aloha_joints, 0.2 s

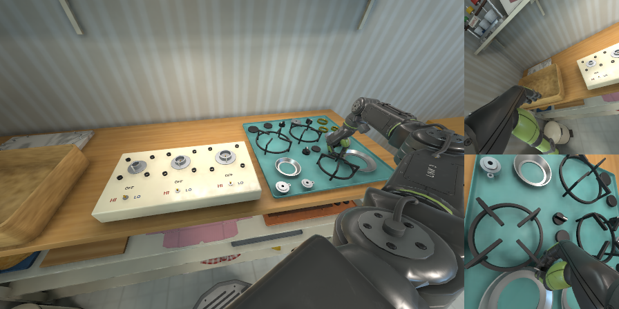R joints 70 87 -78 48 101 -82 -74, 270 -729 879, -43 -29 -86, 71 48 -52, 0, tips 15 41 123, 23 51 124, 6 51 124, -10 40 60, -21 39 55. L joints 27 122 19 101 122 -90 19, 303 387 1289, 0 0 -100, -100 0 0, 96, tips 15 12 123, 21 -106 124, 4 -106 125, -13 -107 122, -28 -104 102. Torso joints 385. Base. Head -32 43. Camera 90 -44 1360, 62 -38 -68, -52 -85 0
[0.466, 2.132, 0.325, 1.766, 2.133, -1.563, 0.338, 1.00, 0.015, 0.012, 0.123, 0.021, -0.106, 0.124, 0.004, -0.106, 0.125, -0.013, -0.107, 0.122, -0.028, -0.104, 0.102, 1.220, 1.514, -1.367, 0.835, 1.754, -1.425, -1.300, 0.00, 0.015, 0.041, 0.123, 0.023, 0.051, 0.124, 0.006, 0.051, 0.124, -0.010, 0.040, 0.060, -0.021, 0.039, 0.055, 0.385, 0.000, 0.000, 0.000, -0.550, 0.750]

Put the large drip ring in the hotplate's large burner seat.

[0.467, 2.131, 0.324, 1.766, 2.133, -1.564, 0.338, 1.00, 0.015, 0.012, 0.123, 0.021, -0.106, 0.124, 0.004, -0.106, 0.125, -0.013, -0.107, 0.122, -0.028, -0.104, 0.102, 1.257, 1.526, -1.333, 0.855, 1.708, -1.478, -1.281, 0.00, 0.022, 0.082, 0.097, 0.018, 0.032, 0.113, 0.005, 0.032, 0.111, -0.010, 0.041, 0.057, -0.021, 0.039, 0.053, 0.385, 0.000, 0.000, 0.000, -0.550, 0.750]
